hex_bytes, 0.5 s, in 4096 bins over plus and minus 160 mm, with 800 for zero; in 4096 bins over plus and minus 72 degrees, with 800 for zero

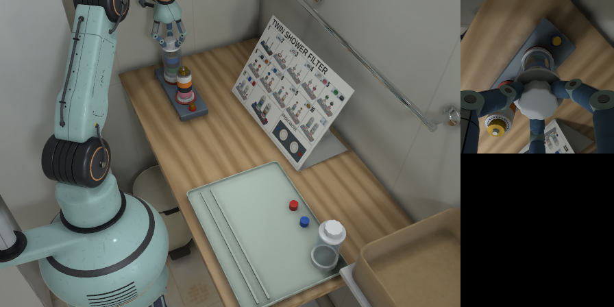R -192 912 1305, 0 100 0, 82 0 57, 35, tips 0 -24 147, 23 13 146, -22 13 146. Base. Camera 1950, 1 75 66, 100 -1 0

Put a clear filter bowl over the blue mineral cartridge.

80C7FA8068027FCE4DDB3800800800800800800800800800800800800
